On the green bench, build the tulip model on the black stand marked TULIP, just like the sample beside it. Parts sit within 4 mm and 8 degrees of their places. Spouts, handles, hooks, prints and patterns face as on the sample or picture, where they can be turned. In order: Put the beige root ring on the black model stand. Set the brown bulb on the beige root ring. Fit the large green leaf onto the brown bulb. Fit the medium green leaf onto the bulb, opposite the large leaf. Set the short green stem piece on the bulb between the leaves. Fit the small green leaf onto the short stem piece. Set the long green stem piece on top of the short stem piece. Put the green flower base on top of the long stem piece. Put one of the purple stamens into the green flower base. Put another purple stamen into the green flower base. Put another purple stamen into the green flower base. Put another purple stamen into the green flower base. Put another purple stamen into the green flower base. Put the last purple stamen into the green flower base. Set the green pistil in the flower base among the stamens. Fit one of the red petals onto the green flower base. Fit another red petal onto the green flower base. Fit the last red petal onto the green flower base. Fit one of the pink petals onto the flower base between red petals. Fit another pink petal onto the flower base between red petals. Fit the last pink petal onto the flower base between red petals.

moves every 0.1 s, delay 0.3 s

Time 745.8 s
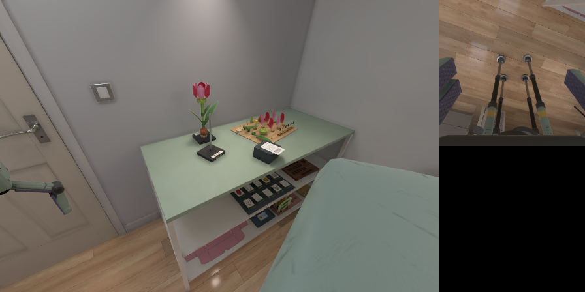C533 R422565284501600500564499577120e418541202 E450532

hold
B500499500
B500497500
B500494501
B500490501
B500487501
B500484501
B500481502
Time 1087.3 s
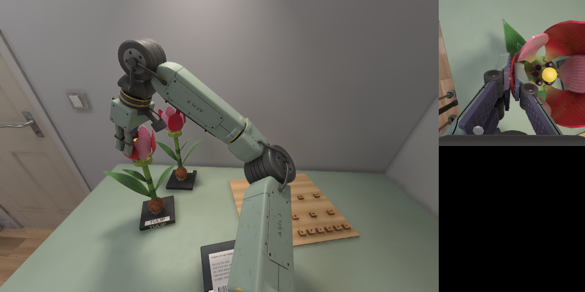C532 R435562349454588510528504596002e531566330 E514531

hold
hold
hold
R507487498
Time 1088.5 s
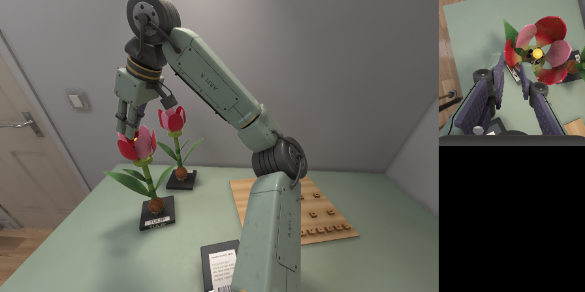C532 R447543345450585514530502595020e537558325 E514531

R560500487491514502500e550504467
R554500488491512502500e544501466
R542500490493509501500
R523501495496505500500
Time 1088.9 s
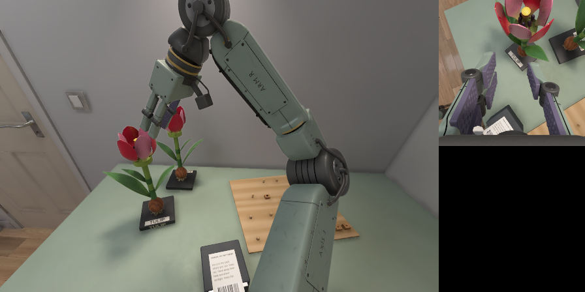C532 R471542340448584515547513587047e558559313 E514531

hold
hold
hold
hold
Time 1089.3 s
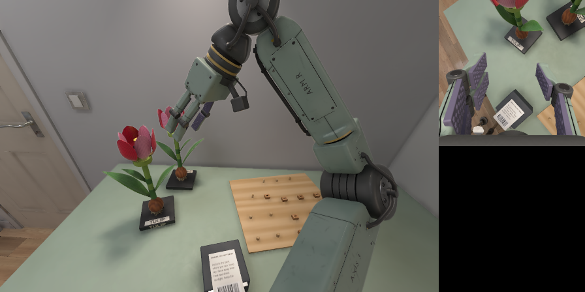C532 R482542338448584515554519582060e566560307 E514531

R500500500
hold
hold
hold
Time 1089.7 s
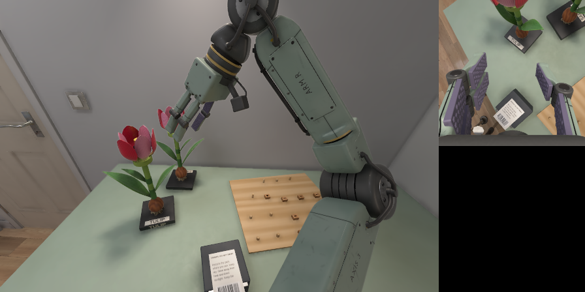C532 R482542338448584515554519582060e566560307 E514531

hold
hold
hold
hold
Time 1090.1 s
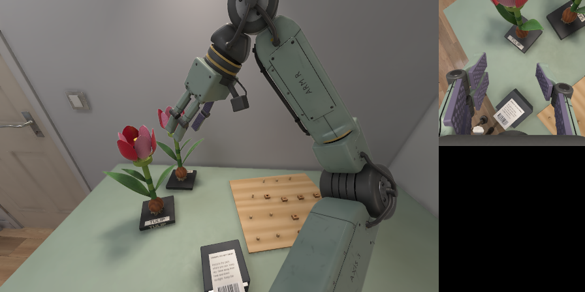C532 R482542338449584515554519582060e566560307 E514531

done
